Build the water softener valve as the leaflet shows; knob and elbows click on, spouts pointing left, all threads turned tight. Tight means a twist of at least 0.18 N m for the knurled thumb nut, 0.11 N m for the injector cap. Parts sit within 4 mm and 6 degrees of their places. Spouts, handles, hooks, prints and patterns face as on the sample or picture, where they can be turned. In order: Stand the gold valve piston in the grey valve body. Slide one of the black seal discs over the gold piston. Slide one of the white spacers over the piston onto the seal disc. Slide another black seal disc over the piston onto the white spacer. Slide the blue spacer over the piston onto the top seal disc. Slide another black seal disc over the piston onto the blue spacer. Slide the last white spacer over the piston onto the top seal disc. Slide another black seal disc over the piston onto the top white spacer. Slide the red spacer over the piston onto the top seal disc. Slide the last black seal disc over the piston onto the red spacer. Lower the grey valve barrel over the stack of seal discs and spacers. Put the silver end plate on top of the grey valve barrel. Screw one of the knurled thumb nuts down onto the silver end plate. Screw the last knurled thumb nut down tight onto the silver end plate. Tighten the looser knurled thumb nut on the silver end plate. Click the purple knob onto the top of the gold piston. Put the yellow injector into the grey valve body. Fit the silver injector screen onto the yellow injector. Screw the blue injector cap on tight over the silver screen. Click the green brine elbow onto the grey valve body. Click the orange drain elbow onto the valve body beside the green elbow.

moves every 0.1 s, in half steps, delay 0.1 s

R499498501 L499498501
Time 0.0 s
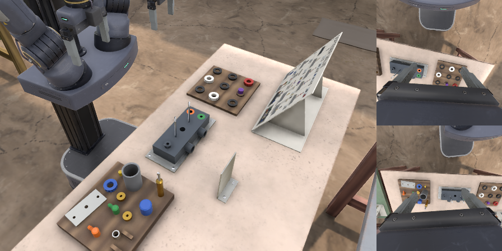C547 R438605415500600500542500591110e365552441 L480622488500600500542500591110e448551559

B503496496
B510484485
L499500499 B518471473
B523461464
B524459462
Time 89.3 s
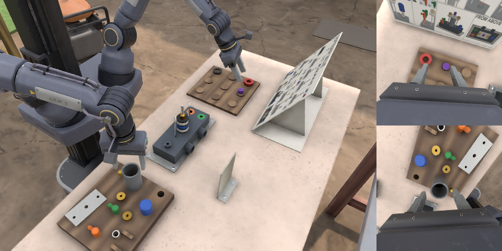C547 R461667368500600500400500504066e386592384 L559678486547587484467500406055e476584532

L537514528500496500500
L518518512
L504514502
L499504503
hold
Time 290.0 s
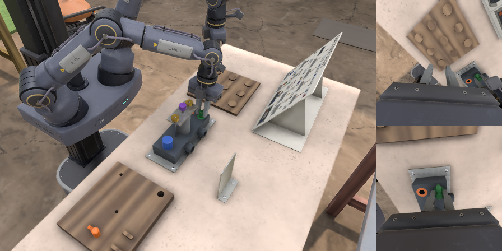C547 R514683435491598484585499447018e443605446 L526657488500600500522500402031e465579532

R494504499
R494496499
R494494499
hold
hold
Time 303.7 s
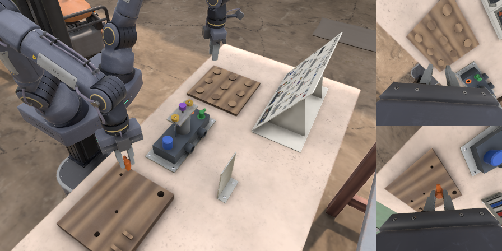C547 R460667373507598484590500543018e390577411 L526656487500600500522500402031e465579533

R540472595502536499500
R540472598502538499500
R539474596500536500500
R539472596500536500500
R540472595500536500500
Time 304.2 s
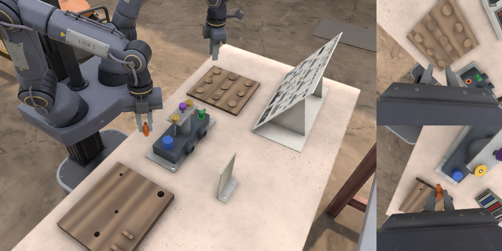C547 R471659399501598482599500511018e397576420 L526656488500600500522500402031e465579533

R540472595502536499500
R541474597502538499500
R541474593499538498500
R551474586499536498500
R563474578500534500500
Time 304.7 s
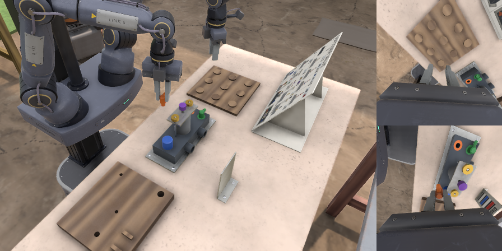C547 R483652424496598483597500476018e408578432 L526656488500600500522500402031e465579533

R574482562502534499500
R579496551502534499500
R563528535500526500500
R536560519500514500500
R516578506
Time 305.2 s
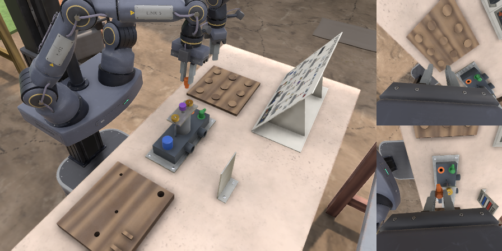C547 R502651441490598485586501448018e429590444 L526657488500600500522500402031e465579533

R503584501501500497500
R497578499
R497572499
R497554499
R497534499
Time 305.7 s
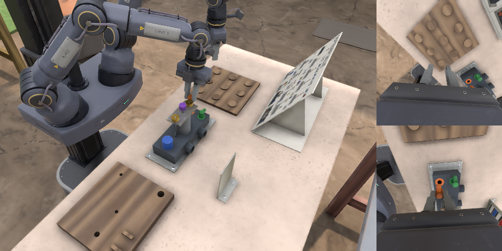C547 R504672442490598485585500447018e434594446 L526656488500600500522500402031e465579533

R497514499
hold
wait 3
R496498498
hold
hold
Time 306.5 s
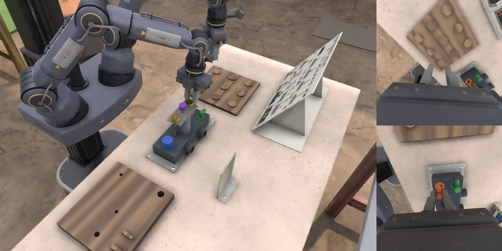C547 R504677442491598485585500447018e434595446 L526657488500600500522500402031e465579533

hold
R498502497
R500508496500498500500
R498512497
R497514499
R497516499
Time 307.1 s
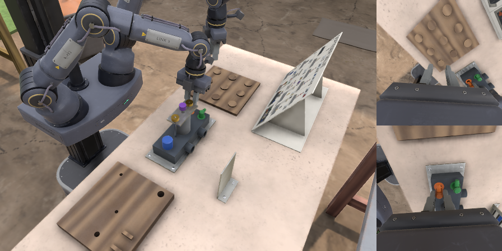C547 R504679441491598485585500448018e435596445 L526657488500600500522500402031e465579533

R497520499
R497520499
R497518499
R497524499
R497528499
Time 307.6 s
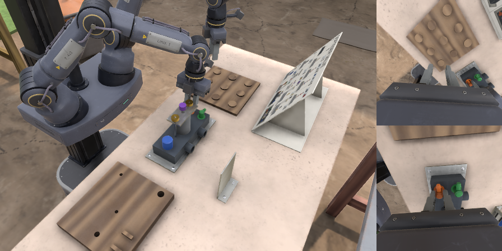C547 R504682441491598485585499447018e436597446 L526656488500600500522500402031e465579533

R496530498
hold
hold
R496520498
R496512498
R496502498
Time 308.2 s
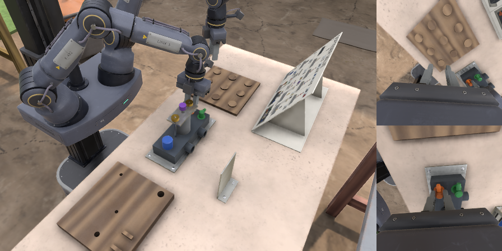C547 R504682441491598485585500447018e436597446 L526657488500600500522500402031e465579532

R496494498
hold
R496492498
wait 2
R496492498500500500510
hold
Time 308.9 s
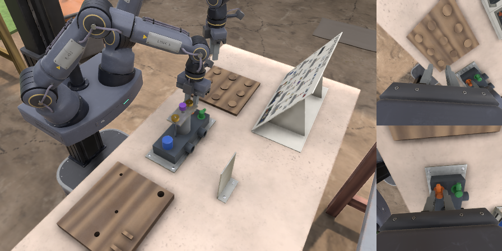C547 R504682441491598485585500447018e436596446 L526656488500600500522500402031e465579533

hold
hold
R498490501
R498476501
R497454502502500499500
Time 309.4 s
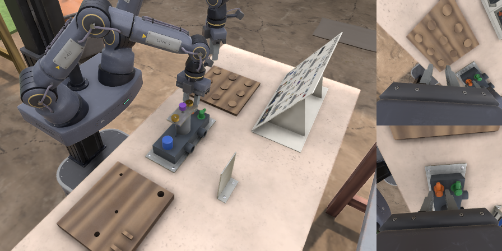C547 R504681441491598485585500447028e435596446 L526656488500600500522500402031e465579533

R496434500503500498500
R497416502507500496500
R495406503510500493500
R495398503512502492540
R495398503512502492540
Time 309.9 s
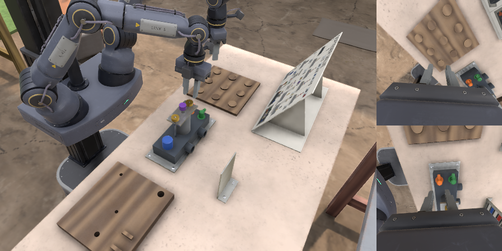C547 R504663442494599490585500447028e430591443 L526657488500600500522500402031e465579533

R495406503511502495540
R497422502509502496540
R497446502507500496540
R496480500505500497540
R496498500503500498538
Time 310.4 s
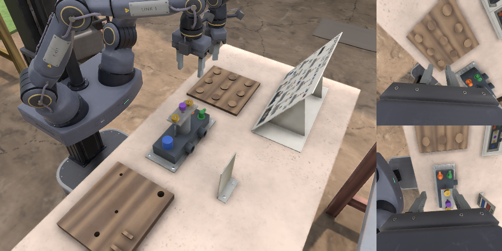C547 R503640443500600499584500446079e425587439 L526657488500600500522500402031e465579533

hold
R497500499
hold
hold
hold
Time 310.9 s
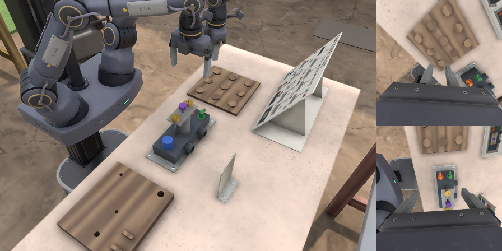C547 R503640443500600500584500446110e425587439 L526657488500600500522500402031e465579533

hold
hold
hold
hold
hold
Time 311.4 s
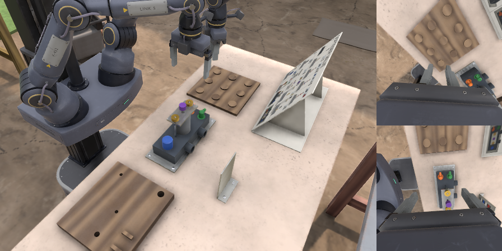C547 R503640443500600500584500446110e425587439 L526657488500600500522500402031e465579533

done
